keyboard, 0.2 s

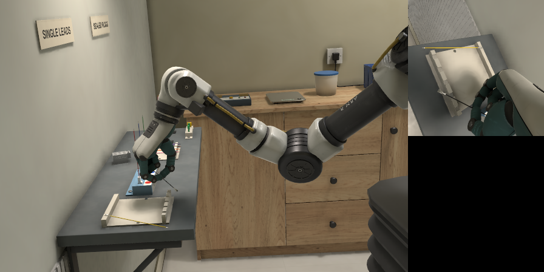R -123 370 945, 13 98 17, -85 20 -49, 0, tips 18 40 106, 20 51 108, 7 45 64, -10 42 58, -22 41 52. Base. Camera 1267, -2 28 96, 100 7 0

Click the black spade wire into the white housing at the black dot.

> d2 r4 w21 i2 q19 j6
